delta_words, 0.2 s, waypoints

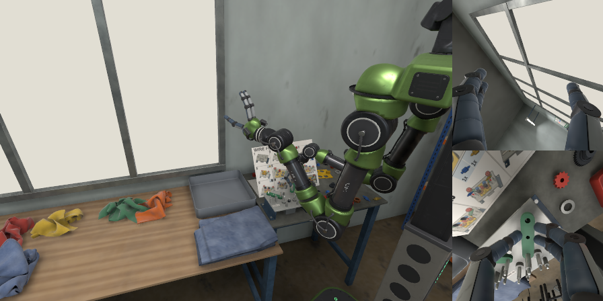R 379 808 1149, 3 100 -5, 93 -4 -38, 18, tips 0 -17 145, 12 18 146, -12 17 146. L 33 294 965, -58 -62 53, -46 79 42, 126, tips 0 75 145, 12 -74 147, -12 -74 147. Base. Camera 924, 0 45 89, 100 1 0

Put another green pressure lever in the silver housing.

R right 2 away 2 close 15t500509497i500491497m500494498 L right 1 away 1 tipaway 0i500500500m500500500
